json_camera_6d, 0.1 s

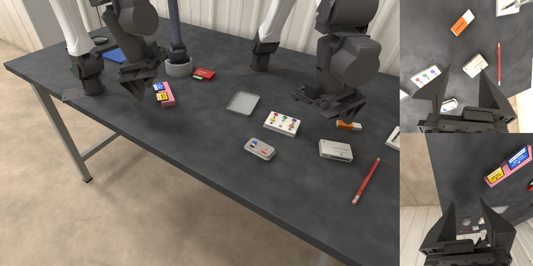R -147 -110 618, 33 69 64, 24 -72 65, 55. L 333 -47 573, 21 75 63, 36 54 -77, 64. Camera 442, 0 -73 -68
{"right": {"position": [-0.147, -0.110, 0.618], "rotation": [-0.910, 0.058, 0.410, 0.244, -0.724, 0.645], "gripper": 0.055}, "left": {"position": [0.333, -0.047, 0.573], "rotation": [0.910, -0.386, 0.152, 0.356, 0.536, -0.765], "gripper": 0.064}}

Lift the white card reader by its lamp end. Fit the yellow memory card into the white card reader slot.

{"right": {"position": [-0.146, -0.117, 0.635], "rotation": [-0.916, 0.151, 0.371, 0.150, -0.731, 0.666], "gripper": 0.055}, "left": {"position": [0.331, -0.036, 0.571], "rotation": [0.945, -0.326, 0.034, 0.227, 0.575, -0.786], "gripper": 0.064}}
